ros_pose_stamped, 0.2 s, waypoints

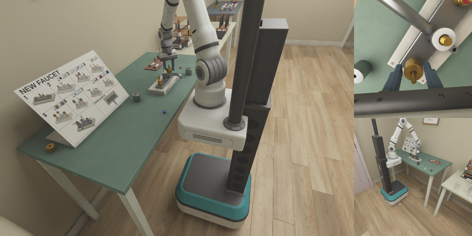R 389 -274 939, 1 0 -100, 80 60 0, 41. Base. Camera -87 745 1457, 31 -70 -64, -93 -35 -8
pose: {position: {x: 0.3887, y: -0.2743, z: 0.9386}, orientation: {x: 0.445, y: 0.896, z: -0.001, w: 0.004}}
gripper: {position: 0.0413}
base: {forward: 0.0000, left: 0.0000, turn_left: 0.000}

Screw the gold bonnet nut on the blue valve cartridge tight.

pose: {position: {x: 0.3888, y: -0.2744, z: 0.9385}, orientation: {x: 0.498, y: 0.867, z: -0.001, w: 0.004}}
gripper: {position: 0.0283}
